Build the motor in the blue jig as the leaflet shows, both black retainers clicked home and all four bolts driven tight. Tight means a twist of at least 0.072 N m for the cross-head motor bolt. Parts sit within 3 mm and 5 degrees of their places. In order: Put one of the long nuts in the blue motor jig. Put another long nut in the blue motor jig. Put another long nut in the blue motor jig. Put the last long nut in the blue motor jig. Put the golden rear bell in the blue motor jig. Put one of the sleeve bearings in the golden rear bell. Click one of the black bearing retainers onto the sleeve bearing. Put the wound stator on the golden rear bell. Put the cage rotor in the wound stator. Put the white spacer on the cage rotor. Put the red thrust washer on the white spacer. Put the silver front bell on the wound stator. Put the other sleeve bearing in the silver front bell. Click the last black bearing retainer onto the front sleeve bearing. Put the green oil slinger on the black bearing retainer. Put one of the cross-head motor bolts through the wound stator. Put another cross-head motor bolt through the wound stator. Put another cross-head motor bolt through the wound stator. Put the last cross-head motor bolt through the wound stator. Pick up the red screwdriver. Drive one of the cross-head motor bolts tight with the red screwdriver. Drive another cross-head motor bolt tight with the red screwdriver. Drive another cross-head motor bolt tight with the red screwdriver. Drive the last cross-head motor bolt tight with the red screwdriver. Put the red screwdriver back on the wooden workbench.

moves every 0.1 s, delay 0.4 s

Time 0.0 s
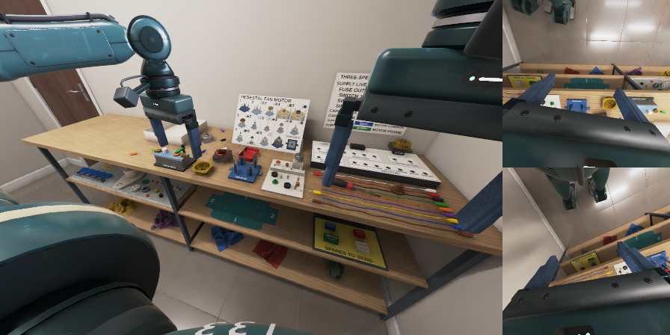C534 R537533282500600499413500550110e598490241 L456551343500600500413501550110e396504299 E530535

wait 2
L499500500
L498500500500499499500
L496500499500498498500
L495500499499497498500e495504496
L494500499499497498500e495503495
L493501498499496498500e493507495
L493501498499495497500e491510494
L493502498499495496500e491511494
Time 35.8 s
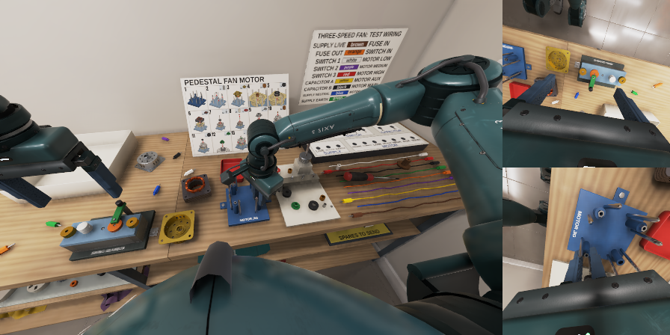C544 R506604320500600500436500576015e578525319 L424563295500600500401500484110e370519244 E490545

R534470501500515500500e536484480
R547485502500520500500e544496476
R554496503499522500500e548505472
R554499503499523500500
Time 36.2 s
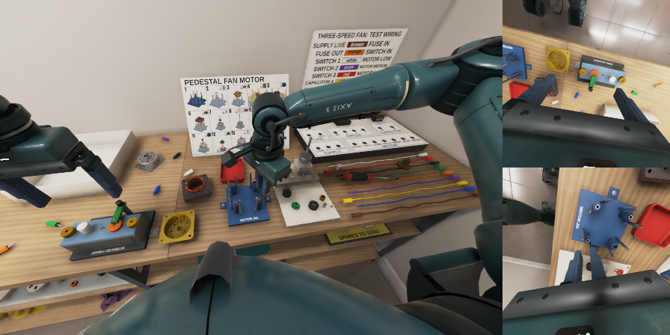C544 R511586320500600500441500581015e585517314 L424563295500600500401500484110e370519244 E490545

R554500502500524499500
R553502502500523499500
R549513502500521499500
R542525502500518499500
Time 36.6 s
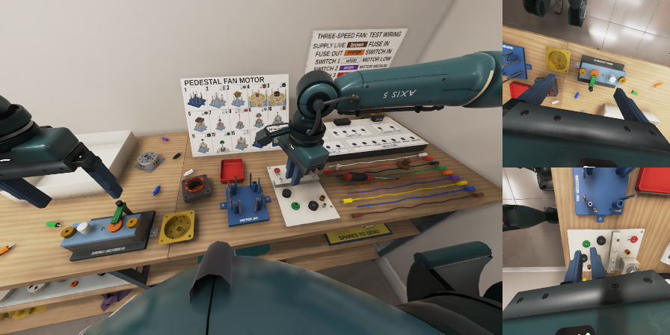C544 R533582321499600500470500595015e605518302 L424563295500600500401500484110e370519244 E490545

R529538501500512499500
R517547501500507500500e506514493
R508548501500504500500
R503541501
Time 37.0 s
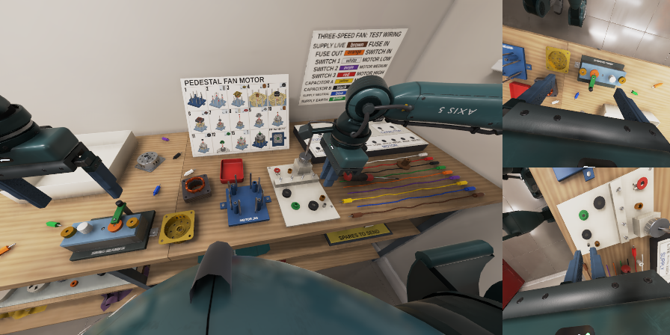C544 R554588322500600500501500600015e620526287 L424563295500600500401500484110e370519244 E490545

R501527500
R500513500
hold
R500501500
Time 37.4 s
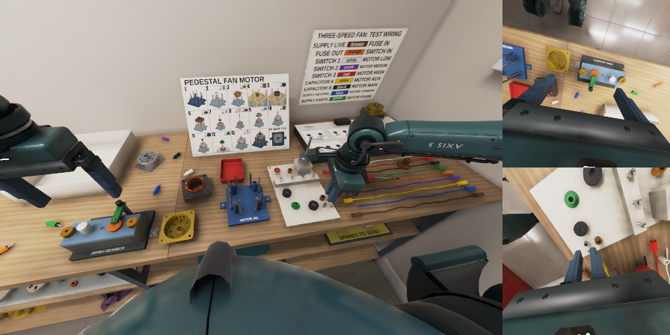C544 R558607322500600500509500600015e621531287 L424563295500600500401500484110e370519244 E490545

hold
hold
hold
R499501500500510500500
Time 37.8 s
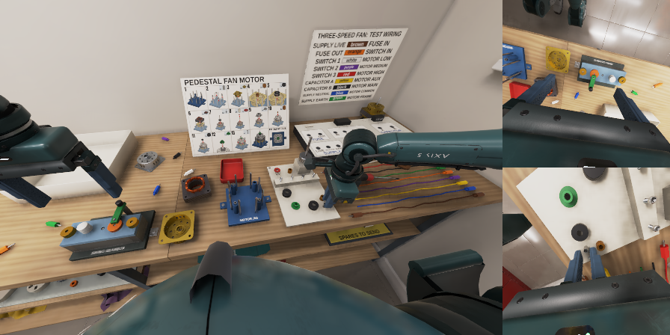C544 R559611322500600500509500600015e621532287 L424563295500600500401500484110e370519244 E490545

R499502500500521500500
R499502500500528500500
R499503500500529500500
R500506500500521500500e499499502
R500507500500512500494
R500505500500506500500
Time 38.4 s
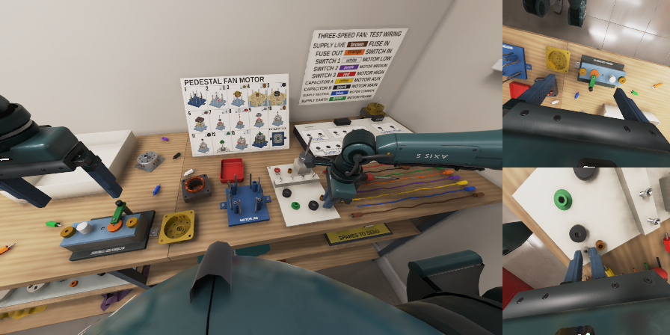C544 R558611322500600500529500596015e621533288 L424563295500600500401500484110e370519244 E490545

R500502500500502500497
hold
R500500500501500500497
hold
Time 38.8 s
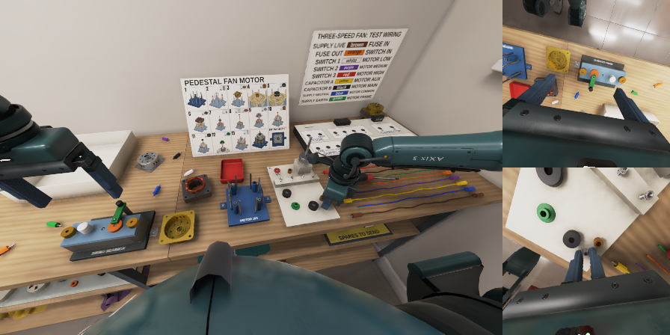C544 R558614322500600500554500584008e620533289 L424564295500600500401500484110e370519244 E490545

hold
hold
R495485501499492500500
R489472503499482500500
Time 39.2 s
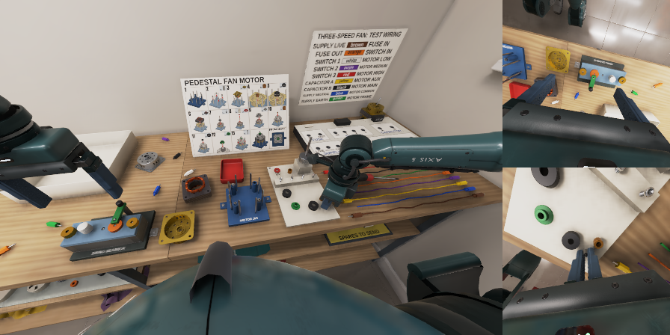C544 R558614322500600500555500584007e621533288 L424564295500600500401500484110e370519244 E490545

R482473505500470500500
R477480506500460500500e484489518
R474485507500454499500e481486521
R473488508500452499500
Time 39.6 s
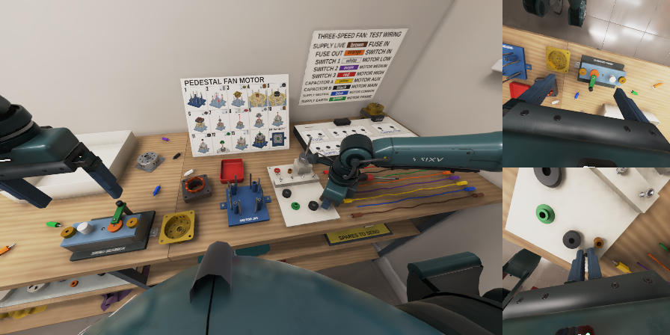C544 R557610322500600500548500588007e620532289 L424563295500600500401500484110e370519244 E490545

R472490508499451500500
R472490507499451500500
R473490508500451500500
R473490508500451500500e477492517
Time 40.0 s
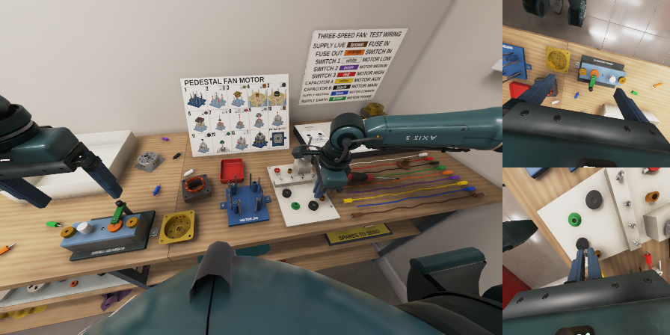C544 R547601325500600500488500599007e612526298 L424563295500600500401500484110e370519244 E490545

R472490507500451500500e477492516
R472489507500452500500e476494515
R473490508500452500500e476497514
R473490508500451500500e476497513
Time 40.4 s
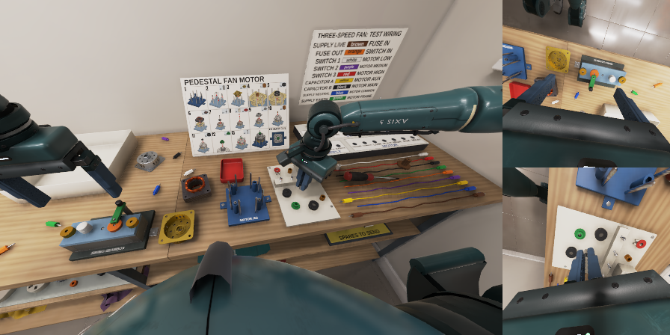C544 R535597329500600500425500566007e602524306 L424563295500600500401500484110e370519244 E490545

R473490507500451500500e476498512
R472490507500451500500e476499511
R473491507500452500500e476499510
R474493508500453500500
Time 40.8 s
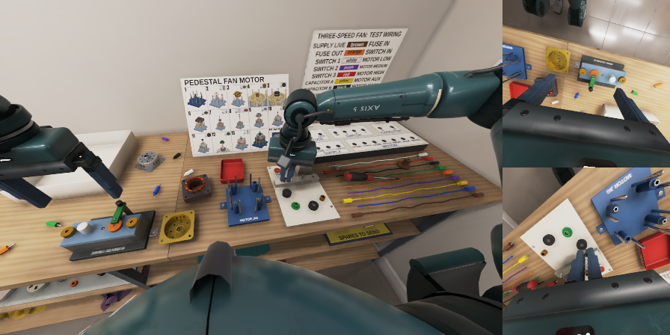C544 R523592332500600500400500499007e592522312 L424563295500600500401500484110e370519244 E490545

R475501507500455500500
R478512506500460500500
R486525504500475500500
R496533502
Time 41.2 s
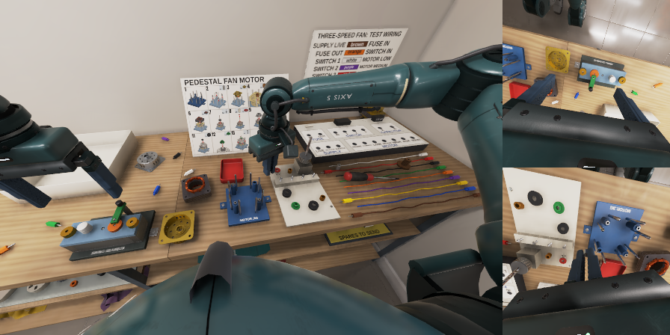C544 R511588335500600500426500432007e581522317 L424563295500600500401500484110e370519244 E490545

R500526500
R500513500
R500505500
R501502500500500500500
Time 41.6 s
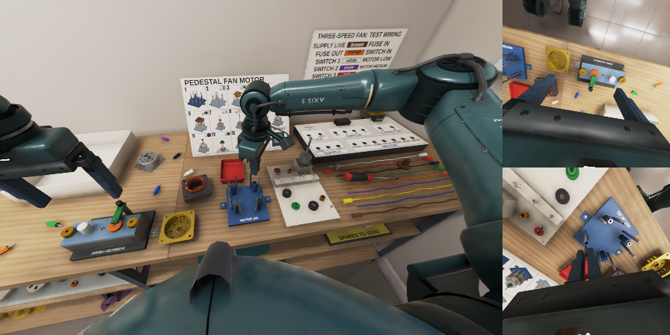C544 R503596337500600500466500406007e575528320 L424563295500600500401500484110e370519244 E490545

R501500500
hold
hold
R500501500
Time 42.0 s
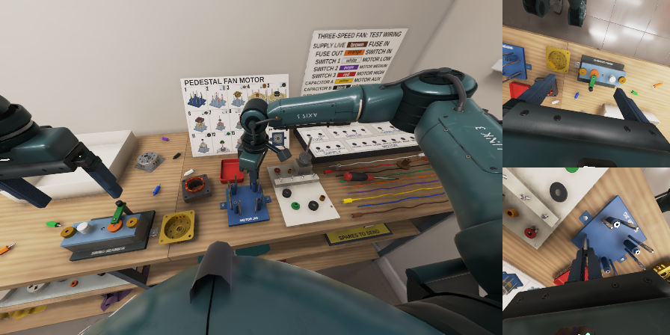C544 R503601337500600500466500406007e575530320 L424563295500600500401500484110e370519244 E490545

R500503500
R500504500
R500504500
R500503500
R500503500
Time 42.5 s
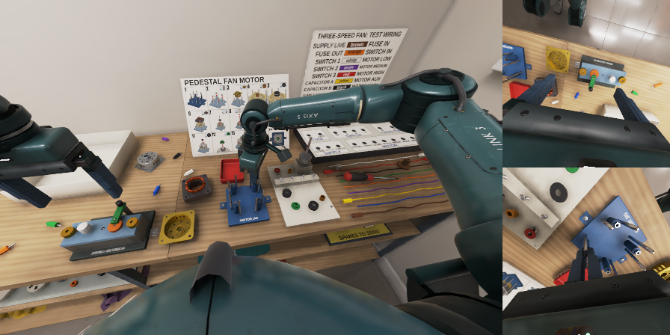C544 R503602337500600500466500406007e575530320 L424563295500600500401500484110e370519244 E490545

R500504500
R500505500
R500503500
hold
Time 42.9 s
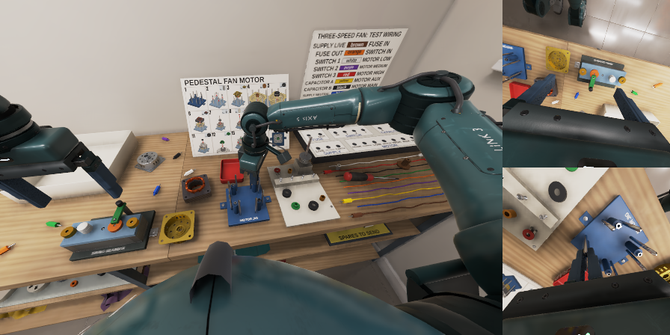C544 R503603337500600500466500406007e574531320 L424563295500600500401500484110e370519244 E490545

hold
R500500500500500500508
hold
hold
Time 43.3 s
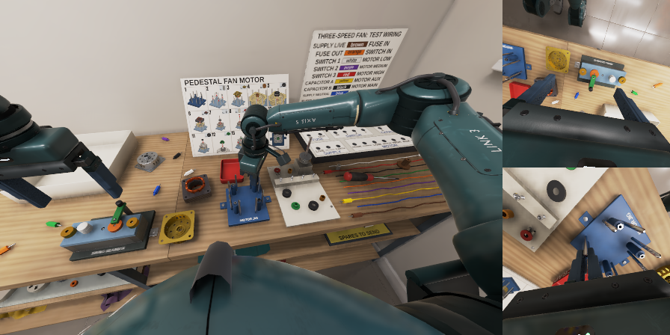C544 R503604337500600500466500406007e574532320 L424563295500600500401500484110e370519244 E490545

hold
hold
hold
R501480500e502487498 L510512504500499500494
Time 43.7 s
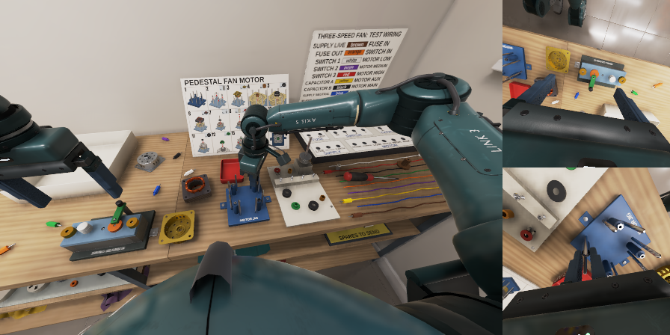C544 R503604337500600500466500406015e574532320 L424563295500600500401500484110e370519244 E490545

R502460499e505477496 L520526508
R506450499500502500500e508475494 L525537510
R510448497500504500500e511475492 L527543510
R516448496500507500500 L527546510500499499500
R522451494499510500500 L527546510e516507535
R531457492499513500500 L527547511e518509536
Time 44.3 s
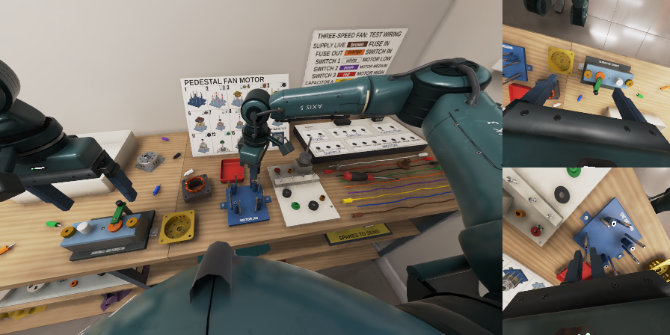C544 R504590337500600500465500406015e576524319 L431573298500600500401500483104e372519251 E490545

R538464491500516500500 L526546511
R544473490500519500500 L521542508500499500500
R549480489500521499500e541496473 L515535506
R552489487500522499500e542501470 L508523504
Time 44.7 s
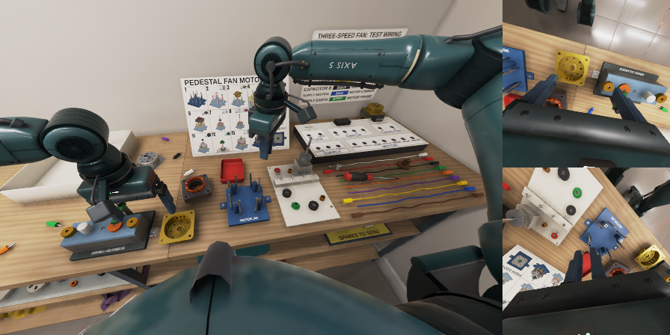C544 R514569335500600500451500413015e586514313 L443594303500600499402500482104e379522266 E490545

R553496487500523500500e542508467 L503511501
R554500487499523500500e540513465 L500504500
R554501487499523500500
R553502488500523499500
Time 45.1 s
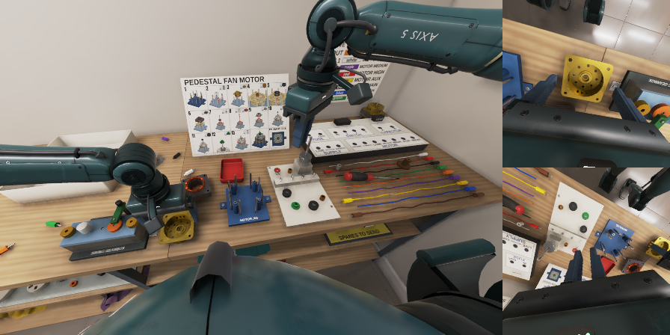C544 R535560330500600500427500432015e604513301 L450609305500600499402500482104e385528277 E490545

R552504488500523499500
R546508489499520499500
R538510491499516499500
R521507495500509500500
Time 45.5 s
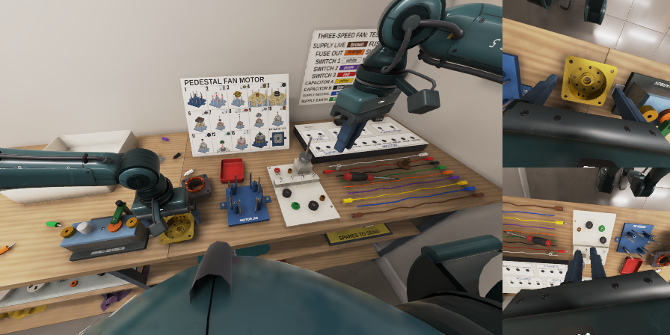C544 R558560324500600500408500461015e621521285 L450610305500600500402500482104e385529277 E490545

hold
R500500500
hold
hold
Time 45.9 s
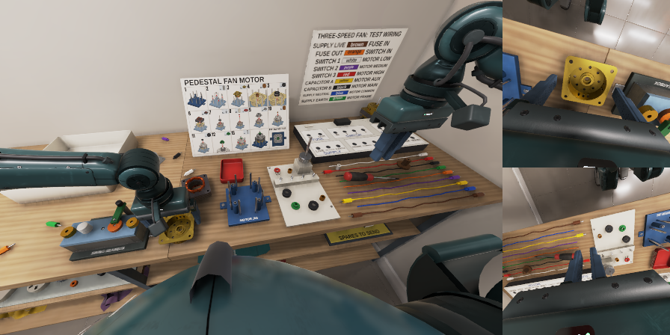C544 R574563321500600500401500484015e628529273 L450610305500600500402500482104e385529277 E490545

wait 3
L500506499
L499511498500500500460
L499508499500500500460
L500502500500500500460
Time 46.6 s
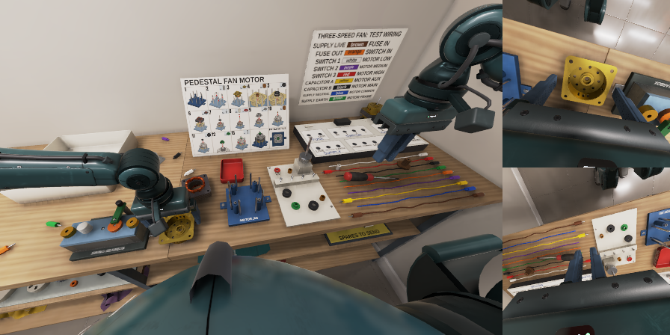C544 R574563321500600500401500484015e628529273 L450610305500600500402500482104e385529277 E490545

L500500500500500500460
L500500500500500500490
L500500500500500500490
L500500500500500500490
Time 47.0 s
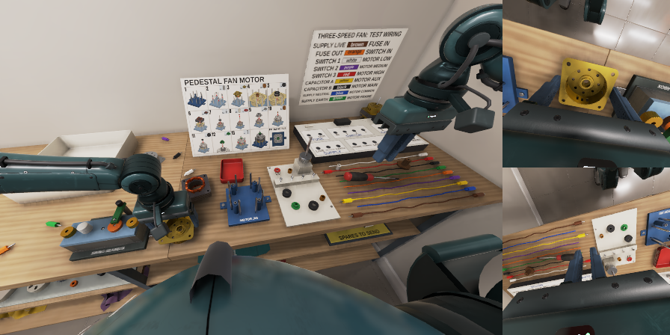C544 R574563321500600500401500484015e628529273 L450613305500600500402500482087e385531277 E490545

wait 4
L504483501
L509467504
L519461510e514477510
L530463516
L537467520500501500500
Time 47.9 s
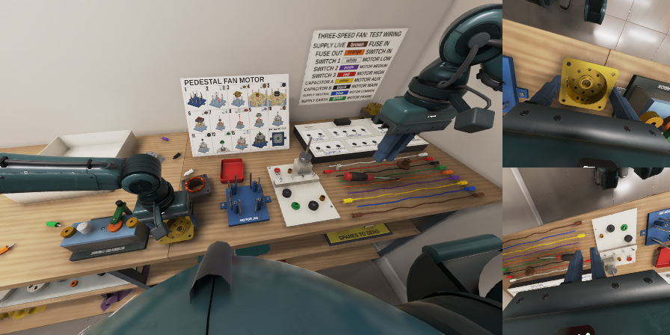C544 R574563321500600500401500484015e628529273 L450610305500600499402500481087e385529277 E490545

L540472521
L542475522
L544478522
L545481523e541491520
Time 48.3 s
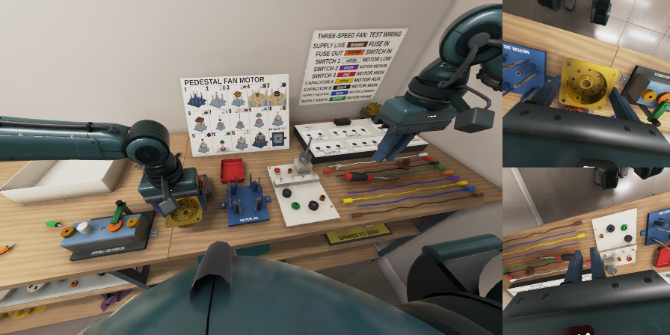C544 R574563321500600500401500484015e628529273 L462594311500600499402500482087e394521284 E490545

L544485523500501500500e544493518
L543497523e544501517
L538510520
L523524512501500499500
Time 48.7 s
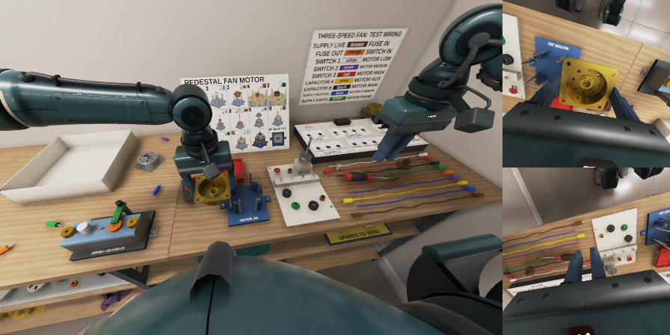C544 R574563321500600500401500484015e628529273 L481585321500600499402500482087e411517294 E490545

L508531505
L500525501
L499513500
L500504500
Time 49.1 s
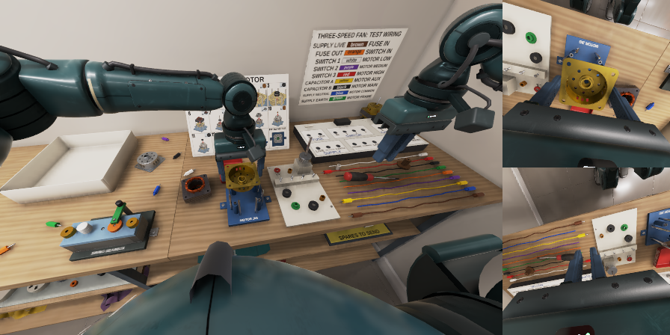C544 R574563321500600500401500484015e628529273 L496588329500600499401500483087e427520300 E490545

hold
hold
hold
hold
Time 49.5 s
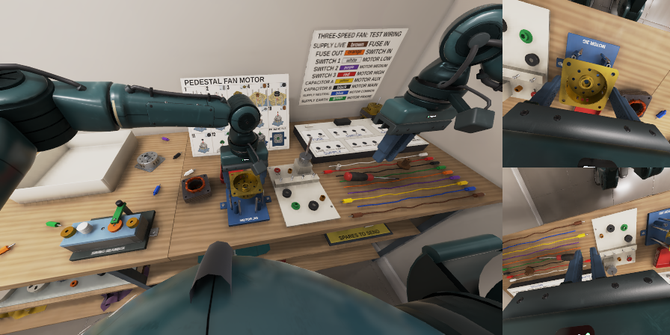C544 R574563321500600500401500484015e628529273 L497595329500600500401500483087e428524301 E490545

L499501499
L499502499
L499503499
L500503499
L500503500
L500503500
L500503500
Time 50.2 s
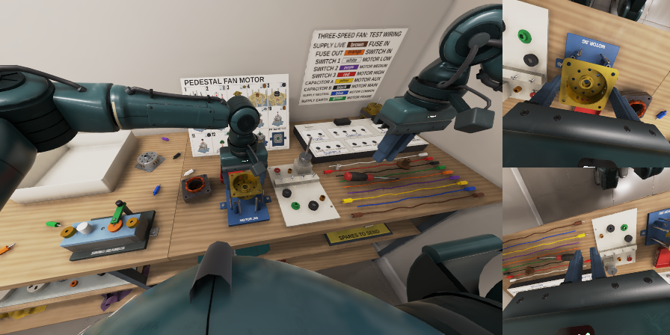C544 R574563321500600500401500484015e628529273 L496596329500600500401500483087e428524301 E490545

L500503500
L500502500
hold
hold
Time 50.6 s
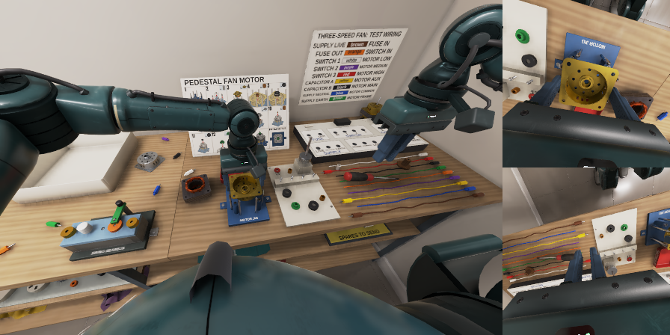C544 R574563321500600500401500484015e628529273 L496597329500600500401500483087e428525301 E490545

hold
L500509501
L500517501e502505501
L500515501
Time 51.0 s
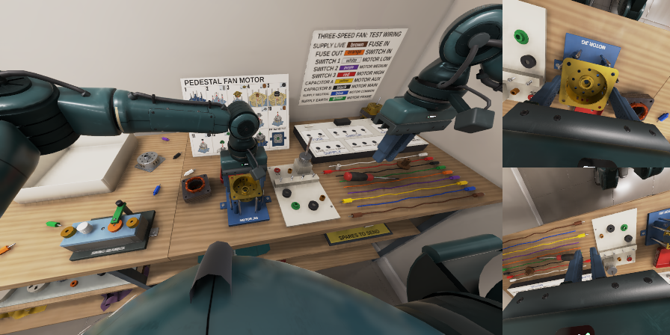C544 R574563321500600500401500484015e628529273 L496598329500600500401500483087e428525302 E490545

L500508501
L500504501
L500503501
hold
hold
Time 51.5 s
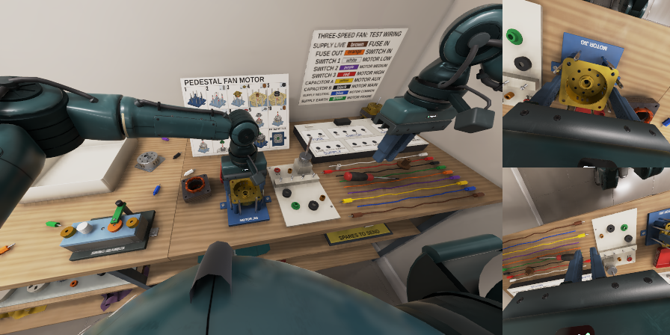C544 R574563321500600500401500484015e628529273 L496603329500600500401500483087e429528302 E490545

L500501501500500500514
L500500501
hold
hold
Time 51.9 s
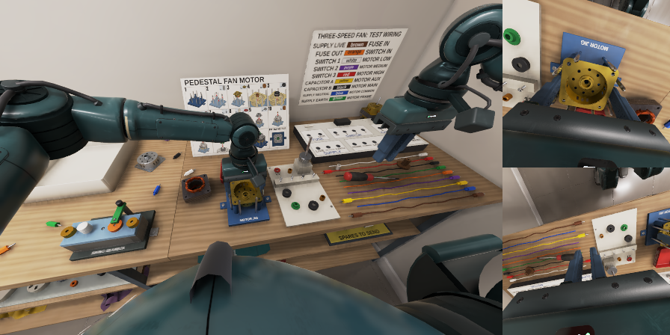C544 R574563321500600500401500484015e628529273 L496604329500600500401500483087e429528302 E490545

R500500500
hold
hold
hold
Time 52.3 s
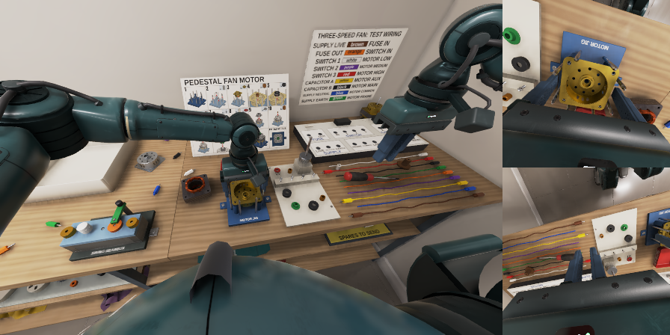C544 R574563321500600500401500484015e628529273 L496604329500600500401500483101e429528302 E490545

R494513504500500500513 L498483499
R488527507 L494466497
R485539509 L485458493
R484546509500499499500e494499513 L476460488
R483549509 L466466484500500500500e465478483
R483548510 L459474481e459483479
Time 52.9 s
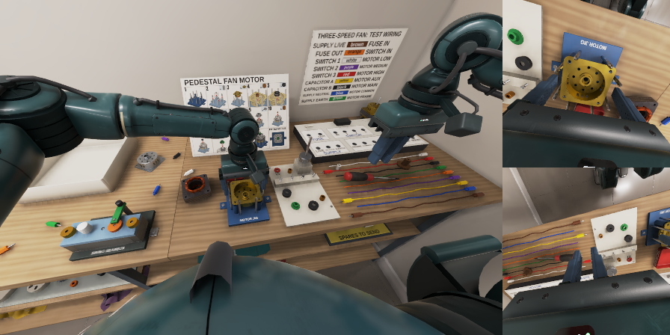C544 R571569322500600500401500484027e628529274 L495597328500600500401500483101e427524301 E490545

R483549510 L457480480e457487475
R484548509 L456483480
R488542507 L455483479
R492534505 L455483478
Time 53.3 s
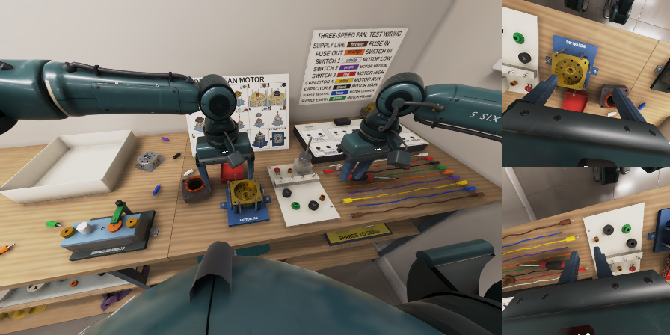C544 R564590326501600499402501483028e624529282 L481582322500600500401500483101e412516294 E490545

R496522503 L454483479
R499511501 L454483479e464499460
L455483479e467500458
L455483479500500501500e470504457
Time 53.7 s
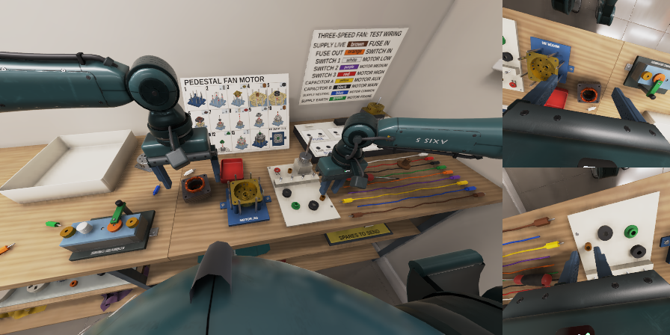C544 R559608329501600499401500483028e619532290 L462574313501600500401501483101e393513281 E490545

L454484479e473509456
L455486479e477511456
R500500500 L461493482
L469500486
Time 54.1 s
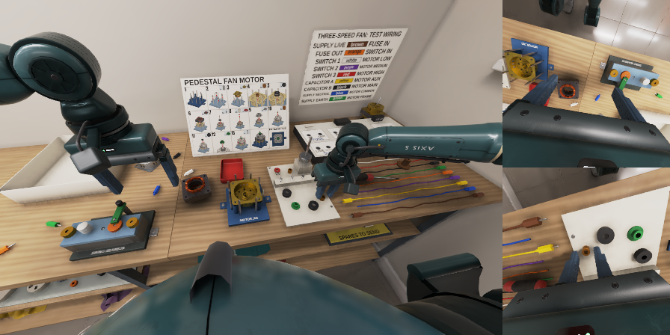C544 R558611329500600500401500483028e619533291 L442566304501600500401501483101e379514262 E490545

L482502493
L494501498
hold
hold
